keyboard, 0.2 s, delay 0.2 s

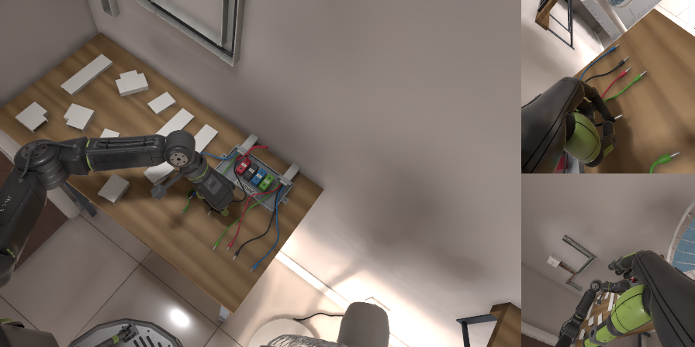R 36 659 -73, -68 1 73, 73 1 68, 96, tips 15 -12 123, 21 106 124, 4 106 125, -13 107 122, -28 104 102. L -8 1011 359, 1 100 3, -83 -1 56, 0, tips 17 -38 106, 19 -55 109, 6 -45 61, -10 -42 55, -22 -42 50. Base. Camera 1043, 10 90 41, 99 -11 0

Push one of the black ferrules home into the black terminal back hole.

L> d14 r9 w17 i6 q2 l4
